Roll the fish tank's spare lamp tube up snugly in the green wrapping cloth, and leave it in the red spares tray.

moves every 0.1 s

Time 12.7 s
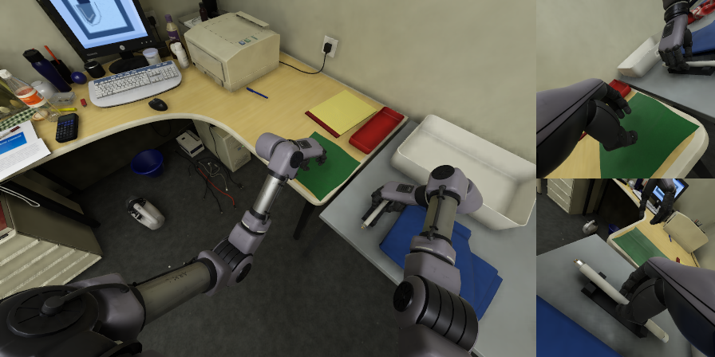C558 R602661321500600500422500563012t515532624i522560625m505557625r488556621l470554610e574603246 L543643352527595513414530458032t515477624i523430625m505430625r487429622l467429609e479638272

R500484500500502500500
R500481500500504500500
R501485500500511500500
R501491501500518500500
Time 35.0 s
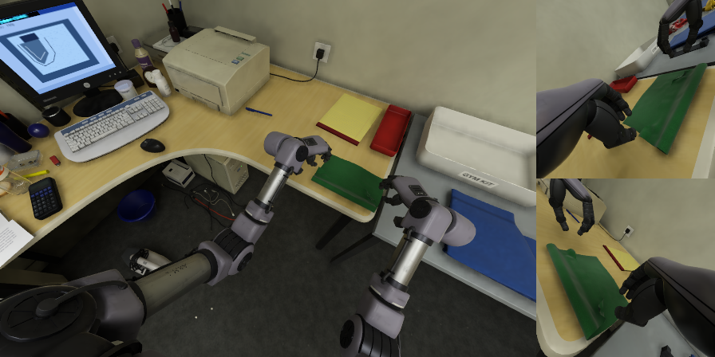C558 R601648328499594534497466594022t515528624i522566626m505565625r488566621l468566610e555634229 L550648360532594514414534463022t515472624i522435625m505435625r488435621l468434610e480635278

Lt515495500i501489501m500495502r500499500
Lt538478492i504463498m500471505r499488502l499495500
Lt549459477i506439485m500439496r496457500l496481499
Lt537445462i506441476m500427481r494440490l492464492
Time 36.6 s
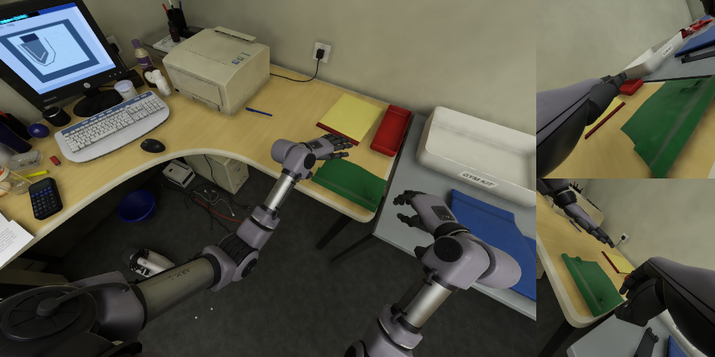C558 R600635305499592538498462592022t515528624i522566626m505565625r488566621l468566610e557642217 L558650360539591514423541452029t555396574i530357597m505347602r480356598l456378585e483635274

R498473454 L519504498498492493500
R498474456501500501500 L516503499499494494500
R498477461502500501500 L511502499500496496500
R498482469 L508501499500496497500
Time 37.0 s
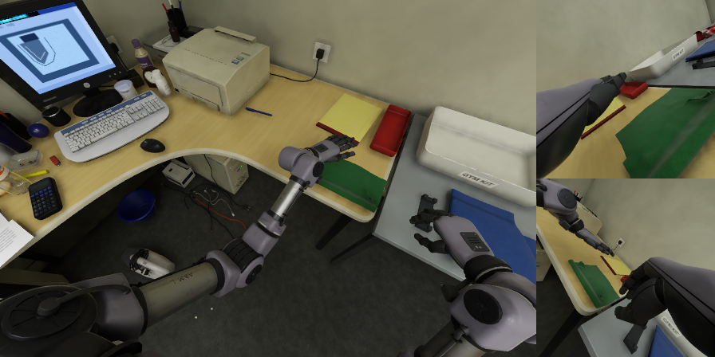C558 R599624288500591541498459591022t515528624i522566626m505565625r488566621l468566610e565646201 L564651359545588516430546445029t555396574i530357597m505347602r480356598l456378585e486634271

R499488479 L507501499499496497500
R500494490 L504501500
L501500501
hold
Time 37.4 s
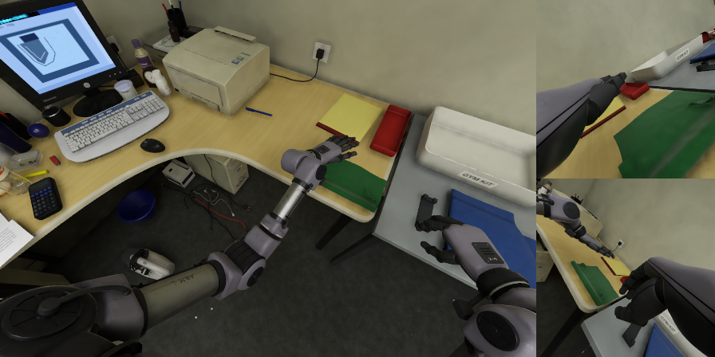C558 R599622284499591541498459591022t515528624i522566626m505565625r488566621l468566610e571645195 L566651359546587517433547443029t555396574i530357597m505347602r480356598l456378585e487634269

hold
R500500500
L499500500
L498500500 B501499500
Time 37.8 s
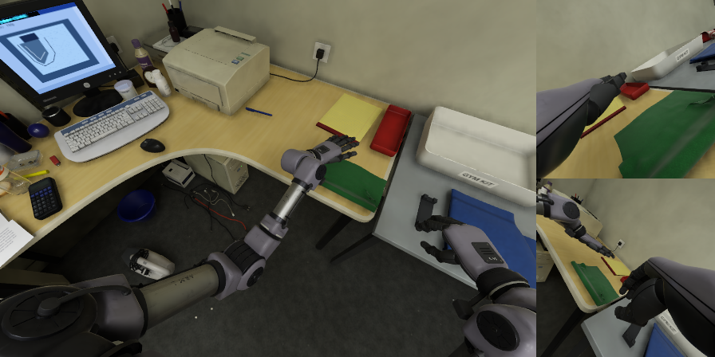C558 R599622284499591540498460591022t515528624i522566626m505565625r488566621l468566610e571645195 L566651359546587517433547443029t555396574i530357597m505347602r480356598l456378585e487634269

L497500500 B502498499
L496500500 B502498499
L495500500 B503497499
L492501500 B503497498
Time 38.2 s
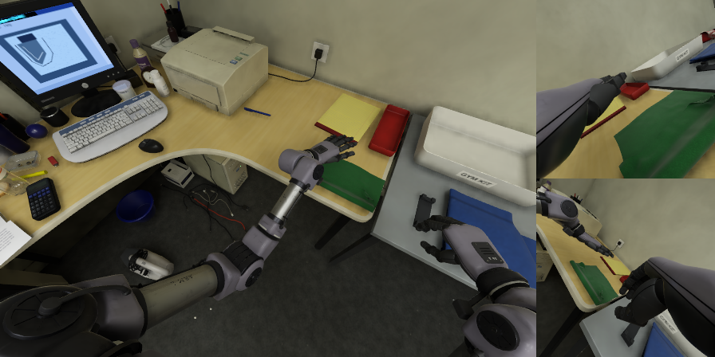C558 R599622284499591540498460591022t515528624i522566626m505565625r488566621l468566610e570645195 L564651359546587517433547443029t555396574i530357597m505347602r480356598l456378585e486635269

L492501500500499500500 B504496498
L492500500 B505495498
L491500500 B505495498
L489499500 B506494497
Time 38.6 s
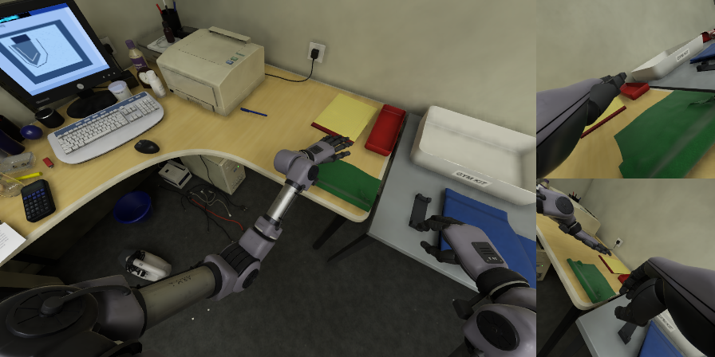C558 R599622284499591541498459591022t515528624i522566626m505565625r488566621l468566610e570645195 L560651359546587518434547442029t555396574i530357597m505347602r480356598l456378585e484637268

L487500499500499500500 B506494496
L486500499 B507493496
L486500499 B508493497
L485501500500499500500 B508492497
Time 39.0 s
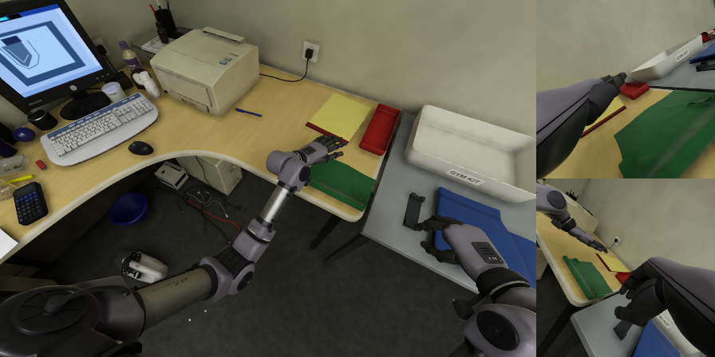C558 R599622284499591540498460591022t515528624i522566626m505565625r488566621l468566610e570645195 L554651359546587518434547441029t555396574i530357597m505347602r480356598l456378585e480640267

L484500501 B508492496
L483501499 B509491495
L482500498499499500500 B509491495
L482499499 B510490495
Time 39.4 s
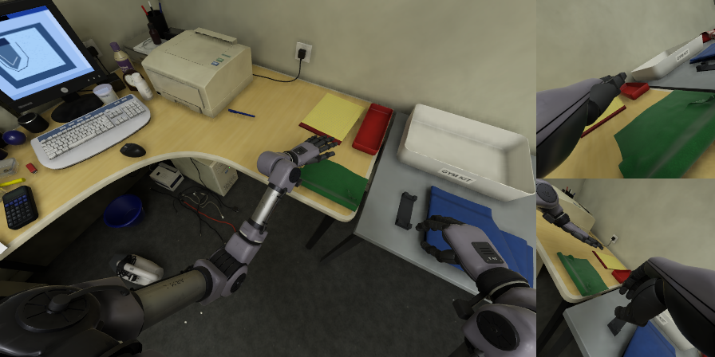C558 R599622284499591541498459591022t515528624i522566626m505565625r488566621l468566610e570645195 L546651358546587519435547440029t555396574i530357597m505347602r480356598l456378585e475643266

L480500499500499501500 B510490495
L480500499 B511489495
L479500499500499500500 B511489495
L478500499 B511489495
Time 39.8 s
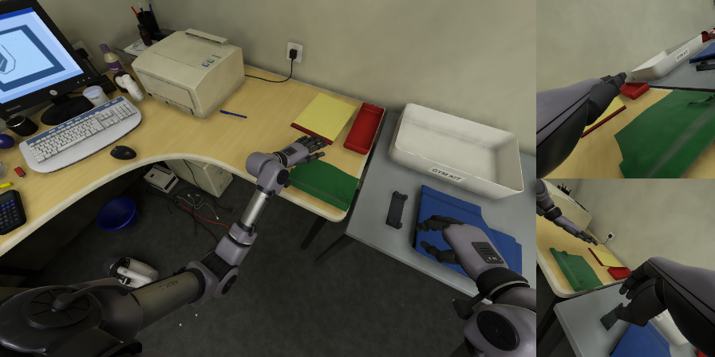C558 R599622284499591541498459591022t515528624i522566626m505565625r488566621l468566610e570645195 L537651358545587520436547439029t555396574i530357597m505347602r480356598l456378585e468646265

L478501499500499500500 B511489494
L478500498500498500500 B511489494
L478500498 B512488494
L477500498 B512488494
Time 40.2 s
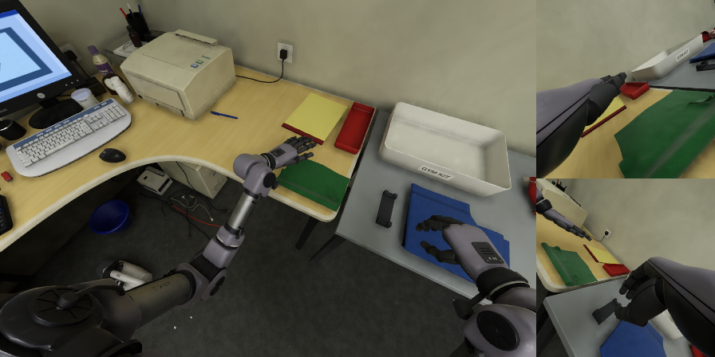C558 R599622284499591540498459591022t515528624i522566626m505565625r488566621l468566610e570645195 L528651357545587521437547438029t555396574i530357597m505347602r480356598l456378585e460649264

L477501498500499500500 B512488494
L476501498 B512488494
L475500497499499500500 B513487494
L477499498499499500500 B513488494
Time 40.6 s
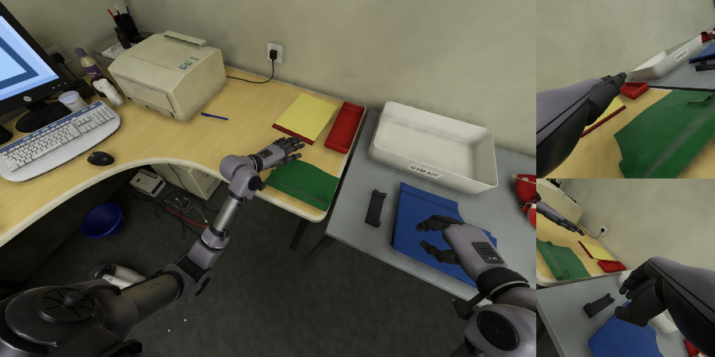C558 R599622284499591541498459591022t515528624i522566626m505565625r488566621l468566610e570645195 L517651356545587521438547437029t555396574i530357597m505347602r480356598l456378585e449651264

L476500498500498500500 B513488494
L476501497 B512487494
L475501496500499500500 B512487494
L476500496500499500500 B513487494
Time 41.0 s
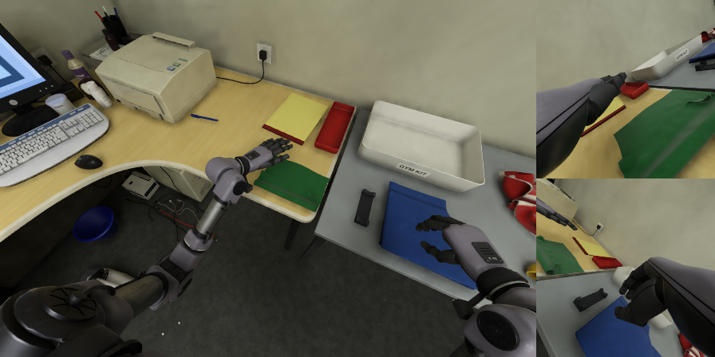C558 R599622284499591540498460591022t515528624i522566626m505565625r488566621l468566610e570645195 L507651355544587522439547436029t555396574i530357597m505347602r480356598l456378585e436651263

L477500498500499500500 B513488494
L476500498500499500500 B512488494
L477500497500499500500 B512488494
L477500496499499500500 B512488494
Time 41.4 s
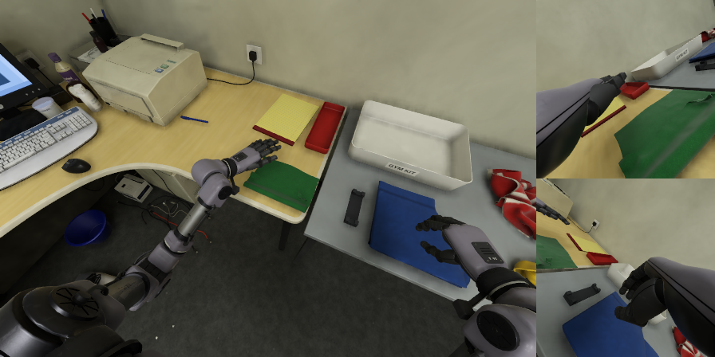C558 R599622284499591540498460591022t515528624i522566626m505565625r488566621l468566610e570645195 L497651353544587523440547435029t555396574i530357597m505347602r480356598l456378585e422650262

L479500497499499500500 B512489494
L479500498500498500500 B511489494
L478501497 B511489495
L479501496500499500500 B510489495
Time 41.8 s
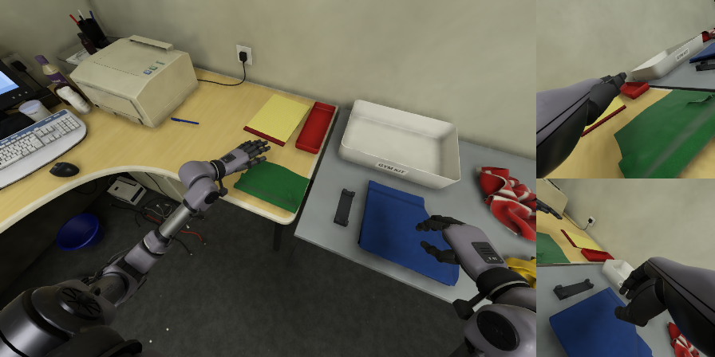C558 R599622284499591541498459591022t515528624i522566626m505565625r488566621l468566610e571645195 L489651352543587523442547434029t555396574i530357597m505347602r480356598l456378585e409645262

L480500497 B510490495
L481499497500499500500 B510490495
L481500497 B510490495
L482501497500499500500 B510491495
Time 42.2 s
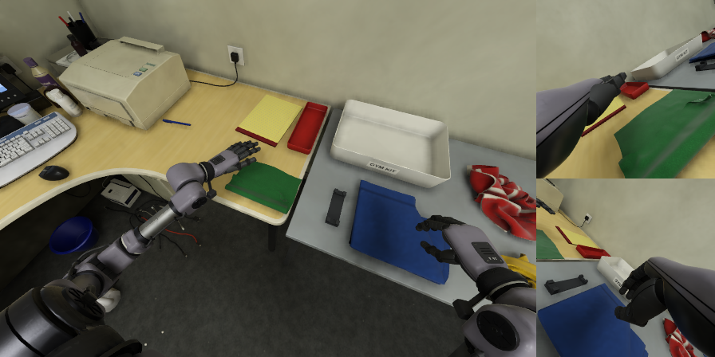C558 R599622284499591541498459591022t515528624i522566626m505565625r488566621l468566610e571645195 L481651351543587524442547433029t555396574i530357597m505347602r480356598l456378585e395638262

L484501497 B509492496
L484500497500499500500 B508492496
L485500497 B508492496
L486500497 B507492496
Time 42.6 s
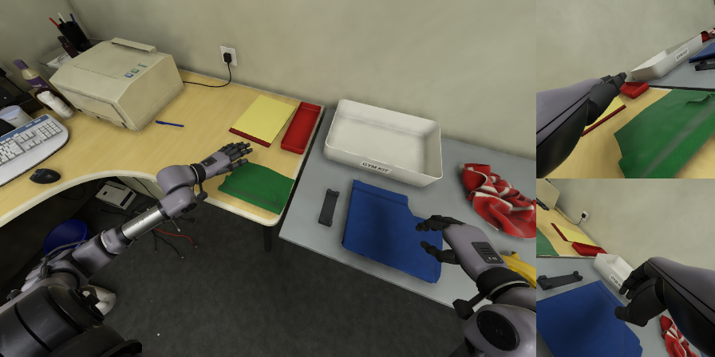C558 R599622284499591540498459591022t515528624i522566626m505565625r488566621l468566610e570645195 L473651349543587524443547432029t555396574i530357597m505347602r480356598l456378585e383629262

L488500498500499500500 B507493497
L488500498 B506494497
L489500498 B506495497
L490500498 B505495498
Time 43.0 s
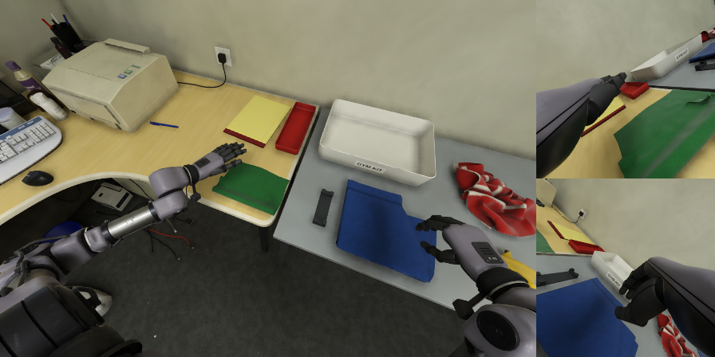C558 R599622284499591540498459591022t515528624i522566626m505565625r488566621l468566610e570645195 L468651348542587525444547432029t555396574i530357597m505347602r480356598l456378585e375620263

L492500499 B504495498
L493500499500499500500 B504496498
L494500498 B504497498
L495500499 B503498499
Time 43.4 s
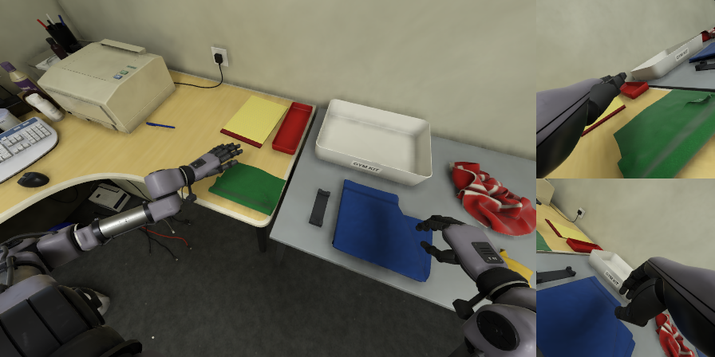C558 R599622284499591541498459591022t515528624i522566626m505565625r488566621l468566610e570645195 L465651348542587525444547431029t555396574i530357597m505347602r480356598l456378585e371613265

L496500500 B502498499
L497501499
L499500499
hold
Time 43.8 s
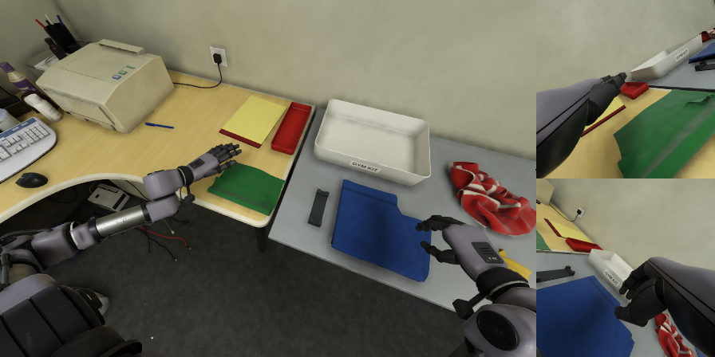C558 R599622284499591540498460591022t515528624i522566626m505565625r488566621l468566610e571645195 L465651347542587525444547431029t555396574i530357597m505347602r480356598l456378585e370611265

hold
hold
hold
L505504493500498499500
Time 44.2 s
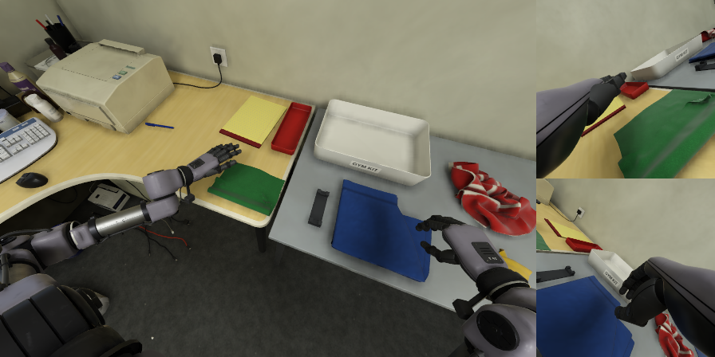C558 R599622284499591540498459591022t515528624i522566626m505565625r488566621l468566610e571645195 L465651347542587525444547431029t555396574i530357597m505347602r480356598l456378585e370611265

L510509484500497497500
L517514474499495495500
L521518469499493494500
L523519467499493493500
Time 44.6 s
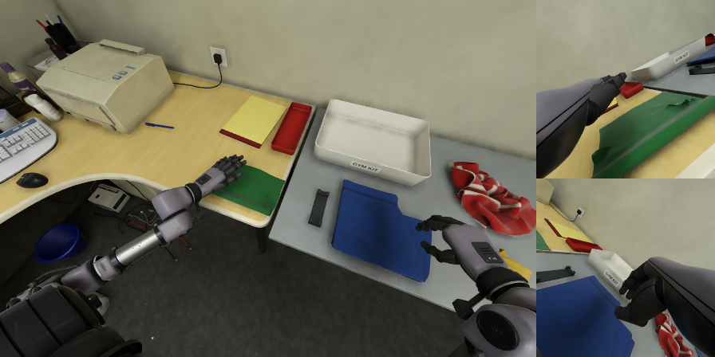C558 R599622284499591540498460591022t515528624i522566626m505565625r488566621l468566610e571645195 L471657338545585528453549427029t555396574i530357597m505347602r480356598l456378585e381631248

L524519466499493493500
L523519466499493493500
L522519467499493493500
L522519466499493493500
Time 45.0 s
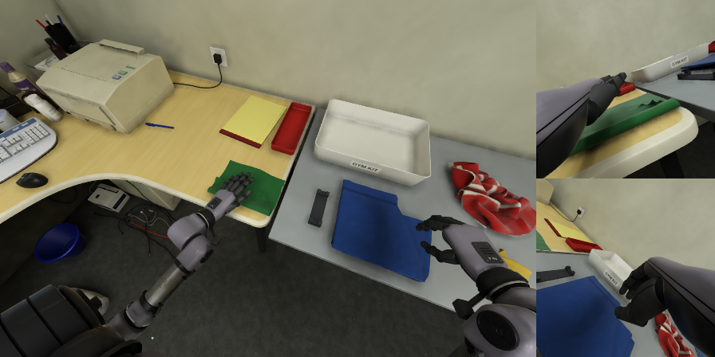C558 R599622284499591540498460591022t515528624i522566626m505565625r488566621l468566610e571645195 L482665322551579533468554422029t555396574i530357597m505347602r480356598l456378585e407646221

L522519467499493493500
L519515473499494494500
L514512481499496495500
L506512490499498497500
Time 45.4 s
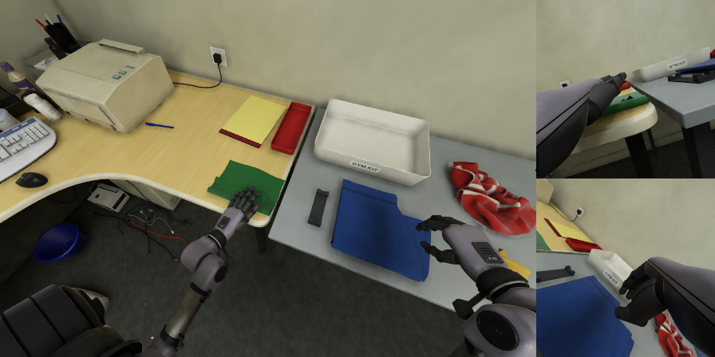C558 R599622284499591540498460591022t515528624i522566626m505565625r488566621l468566610e570645195 L489672312554575537478555419029t555396574i530357597m505347602r480356598l456378585e429646201

L501513497
L499510500
L500504501
L502502504
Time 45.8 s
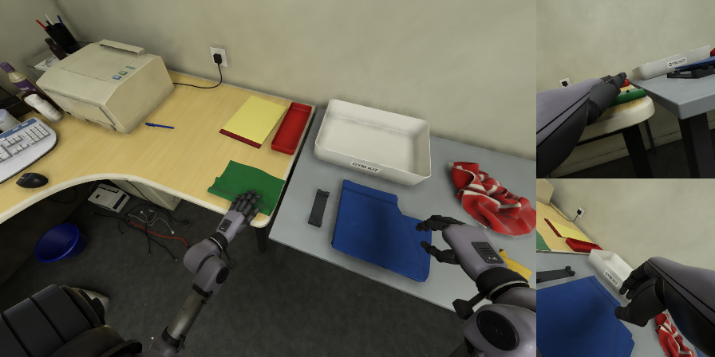C558 R599622284499591540498460591022t515528624i522566626m505565625r488566621l468566610e571645195 L489675312555575537479555419029t555396574i530357597m505347602r480356598l456378585e429646200

L504502509
L506501515l500501501
L508502518
L509502520
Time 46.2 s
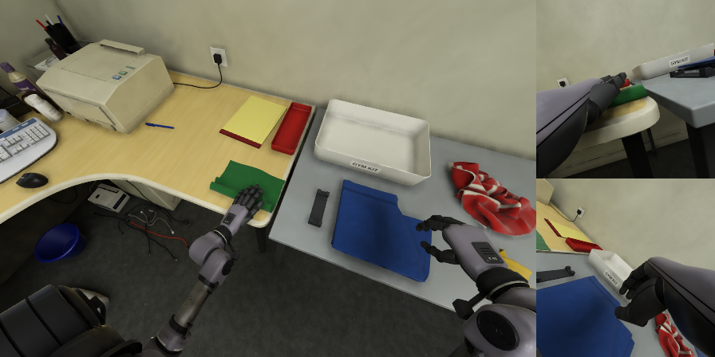C558 R599622284499591540498460591022t515528624i522566626m505565625r488566621l468566610e571645195 L492675319554575537478555419029t555396574i530357597m505347602r480356598l456377585e430648206

L508501520l500501501
L508501520
L508501520l500501501
L509500521l500501501
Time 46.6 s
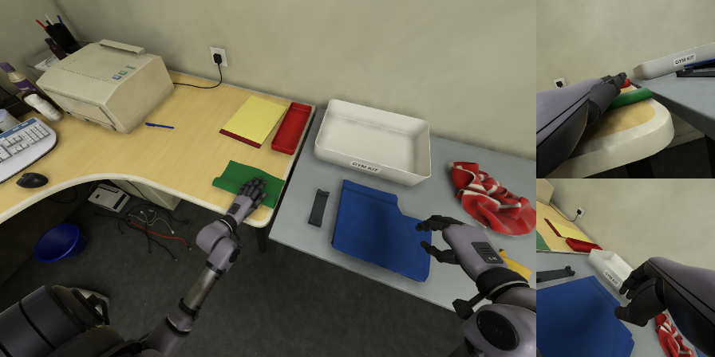C558 R599622284499591540498460591022t515528624i522566626m505565625r488566621l468566610e571645195 L496675328554575537478555419029t555396574i530357597m505347602r480356598l456378585e432652215

L509500520
L509500520
L508499520
L508499520
